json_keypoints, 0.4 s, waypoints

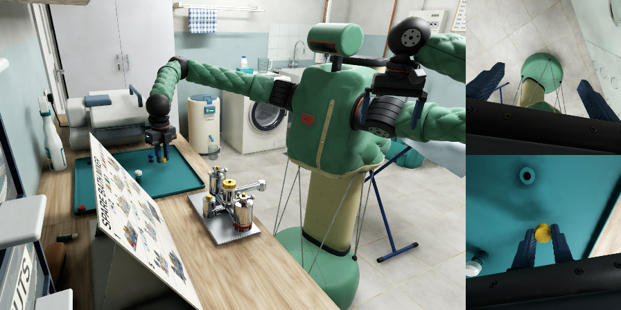R 714 -311 902, 0 0 -100, -99 -10 0, 24. L 416 360 1157, -1 0 -100, 50 -86 0, 110. Base. Camera 1227 622 1384, -63 -66 -41, -73 68 2
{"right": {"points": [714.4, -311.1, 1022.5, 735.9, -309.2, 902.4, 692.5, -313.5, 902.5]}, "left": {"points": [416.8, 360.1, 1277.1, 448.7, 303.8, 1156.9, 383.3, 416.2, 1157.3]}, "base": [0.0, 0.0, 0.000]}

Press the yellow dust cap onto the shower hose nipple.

{"right": {"points": [740.2, -177.1, 1101.4, 748.3, -172.0, 981.3, 730.9, -182.0, 981.4]}, "left": {"points": [417.2, 361.8, 1276.5, 449.0, 305.6, 1156.3, 383.7, 418.0, 1156.8]}}
